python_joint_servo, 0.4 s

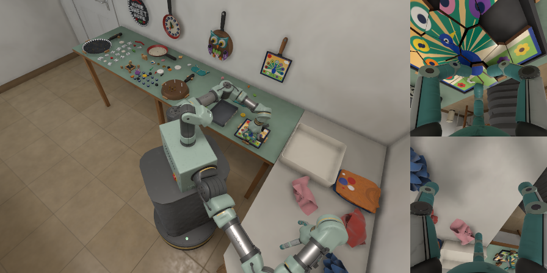R joints 159 93 -133 108 -151 155 23, 312 -539 204, 0 0 -100, -31 95 0, 142, tips 0 -82 147, 71 41 147, -71 41 147. L joints 91 21 -104 80 -112 102 -47, 522 122 23, -17 7 -98, 29 -95 -12, 31, tips 0 24 133, 20 -10 132, -21 -12 132. Torso joints 321. Base. Camera -157 -484 1128, 29 52 -80, 91 -42 5
right.servo_j([2.784, 1.624, -2.329, 1.879, -2.627, 2.703, 0.402])
right.gripper.move(0.142)
right.move_thumb(0.000, -0.082, 0.147)
right.move_index(0.071, 0.041, 0.147)
right.move_middle(-0.071, 0.041, 0.147)
left.servo_j([1.585, 0.369, -1.824, 1.397, -1.960, 1.785, -0.825])
left.gripper.move(0.031)
left.move_thumb(0.000, 0.024, 0.133)
left.move_index(0.020, -0.010, 0.132)
left.move_middle(-0.021, -0.012, 0.132)
torso.move(0.321)
base.move(0.000, 0.000, 0.000)

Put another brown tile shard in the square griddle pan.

left.servo_j([1.577, 0.361, -1.831, 1.380, -1.962, 1.784, -0.831])
left.gripper.move(0.016)
left.move_thumb(0.000, 0.017, 0.129)
left.move_index(0.018, -0.007, 0.130)
left.move_middle(-0.016, -0.005, 0.128)
